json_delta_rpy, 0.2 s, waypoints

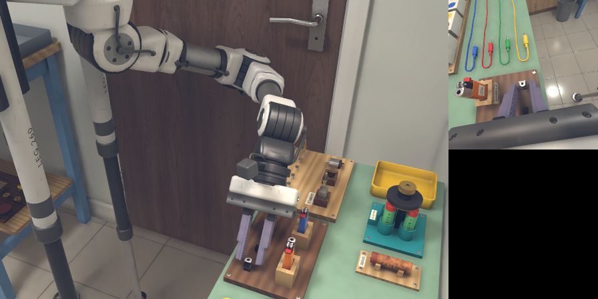R 568 -260 32, -10 -66 -74, -99 15 0, 23. Camera 633 -784 606, -17 81 -57, 98 20 0

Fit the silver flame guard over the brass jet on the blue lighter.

{"arm": {"position": {"x": -1.0, "y": -0.2, "z": 0.0}, "grip": 0.00}}
